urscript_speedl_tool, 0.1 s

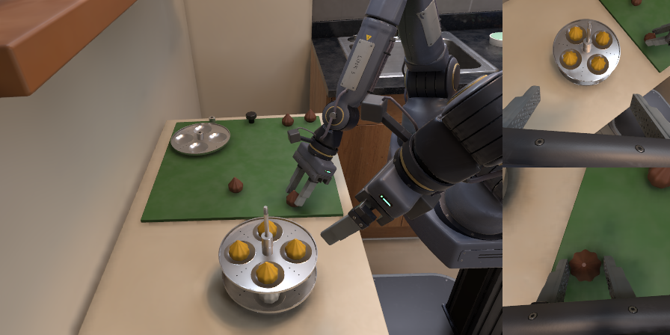R 70 622 749, -47 86 -17, -35 0 94, 42. L 121 375 411, -44 82 37, 65 0 76, 110. Base. Camera 659, -4 58 81, 100 6 0

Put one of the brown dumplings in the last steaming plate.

speedl(in_tool([0.000, -0.004, -0.002, 0.00, 0.00, 0.00]), a=5) # right
rq_move(159) # right
speedl(in_tool([0.000, 0.000, 0.000, 0.00, 0.00, 0.00]), a=5) # left
rq_move(0) # left
set_base([0.000, 0.000, 0.00])
